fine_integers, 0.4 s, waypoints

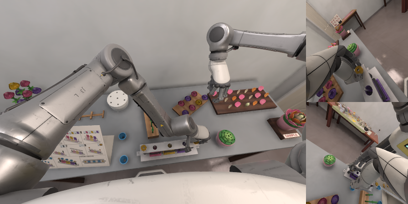R 452 -321 341, 0 0 -100, -100 -1 0, 57, tips 13 14 134, 26 87 136, 7 87 135, -11 44 71. L 307 -262 119, 2 -1 -100, 0 100 -1, 23, tips 15 -29 134, 26 -68 136, 6 -69 135, -11 -47 60. Base. Head -6 55. Camera 127 -11 785, 56 -6 -82, -11 -99 0
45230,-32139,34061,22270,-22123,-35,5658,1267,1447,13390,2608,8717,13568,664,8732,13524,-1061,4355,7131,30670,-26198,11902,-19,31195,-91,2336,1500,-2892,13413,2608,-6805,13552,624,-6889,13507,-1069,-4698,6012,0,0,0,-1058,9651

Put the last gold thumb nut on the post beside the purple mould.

45243,-32145,34060,22263,-22118,-20,4172,1326,2413,13290,2507,7930,13469,661,8049,13423,-1061,4355,7031,30683,-26224,11837,-19,31194,-96,2638,1500,-2792,13413,2668,-7061,13555,624,-6989,13507,-1068,-4705,6013,-3,4,3,-1052,9651
